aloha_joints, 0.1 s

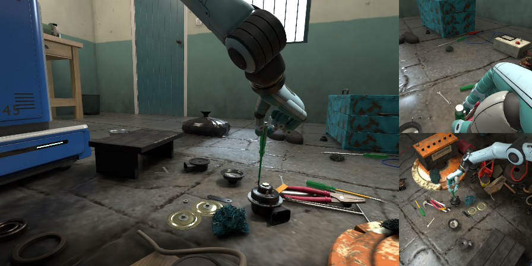R joints 2 108 -2 27 -114 -54 108, 1065 168 219, -32 47 -82, 80 60 3, 1, tips 21 43 148, 20 70 149, 8 54 75, -12 51 67, -26 50 60. Camera 1098 -410 308, -35 92 -17, 94 35 1
[0.030, 1.884, -0.038, 0.475, -1.991, -0.947, 1.883, 0.01, 0.021, 0.043, 0.148, 0.020, 0.070, 0.149, 0.008, 0.054, 0.075, -0.012, 0.051, 0.067, -0.026, 0.050, 0.060]

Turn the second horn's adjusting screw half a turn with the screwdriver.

[0.029, 1.853, -0.025, 0.504, -1.984, -0.941, 1.870, 0.00, 0.023, 0.065, 0.140, 0.023, 0.049, 0.141, 0.008, 0.054, 0.075, -0.012, 0.051, 0.067, -0.025, 0.049, 0.061]
